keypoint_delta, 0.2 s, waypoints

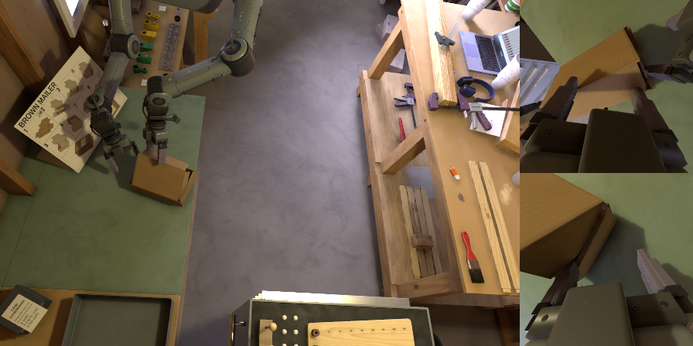R -345 1300 631, 31 88 -34, -91 18 -37, 94. L -226 1203 630, -7 88 -48, -55 36 75, 88. Base. Camera 2238, 13 89 43, 99 -15 0

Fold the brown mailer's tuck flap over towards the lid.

R501507505494506501494500500 L502491493494500508499501499
